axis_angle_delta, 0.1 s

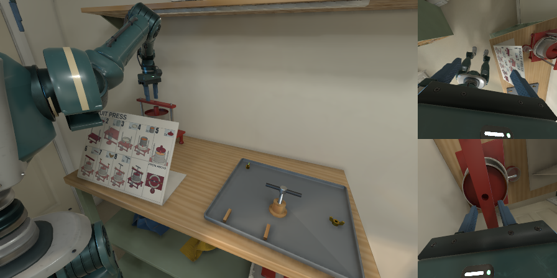R 477 -535 264, 0 0 -100, -42 91 0, 46. L 411 -66 553, 0 0 -100, 0 -100 0, 110. Base. Camera -478 -198 522, 72 -53 -45, -59 -81 2

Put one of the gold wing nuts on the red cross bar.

right position: 0.0 0.0 1.7; rotation: -0.18 0.97 0.14 0.1
left position: 0.0 0.0 0.0
base: 0.0 0.0 0.0
